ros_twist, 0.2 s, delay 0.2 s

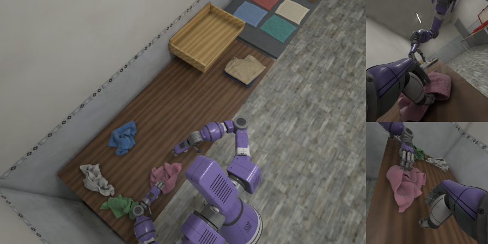R 441 -132 119, 0 -1 -100, 57 82 0, 40, tips 15 19 124, 21 74 125, 4 75 125, -12 75 122. L 406 115 39, 2 -64 -77, -3 77 -64, 33, tips 15 -22 124, 21 -69 126, 4 -70 126, -12 -72 121. Base. Camera 193 205 1583, 24 -33 -91, -79 -61 2

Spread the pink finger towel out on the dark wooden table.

right_twist: {linear: {x: 0.000, y: 0.000, z: 0.000}, angular: {x: 0.00, y: 0.00, z: 0.00}}
right_gripper: {position: 0.040}
right_thumb: {thumb_x: 0.000, thumb_y: 0.000, thumb_z: 0.000}
right_index: {index_x: 0.000, index_y: 0.000, index_z: 0.000}
right_middle: {middle_x: 0.000, middle_y: 0.000, middle_z: 0.000}
right_ring: {ring_x: 0.000, ring_y: 0.000, ring_z: 0.000}
left_twist: {linear: {x: 0.000, y: 0.000, z: 0.000}, angular: {x: 0.00, y: 0.00, z: 0.00}}
left_gripper: {position: 0.019}
left_thumb: {thumb_x: 0.000, thumb_y: -0.009, thumb_z: 0.000}
left_index: {index_x: 0.000, index_y: 0.017, index_z: 0.000}
left_middle: {middle_x: 0.000, middle_y: 0.017, middle_z: 0.000}
left_ring: {ring_x: 0.000, ring_y: 0.011, ring_z: 0.000}
cmd_vel: {linear: {x: 0.000, y: 0.000}, angular: {z: 0.00}}
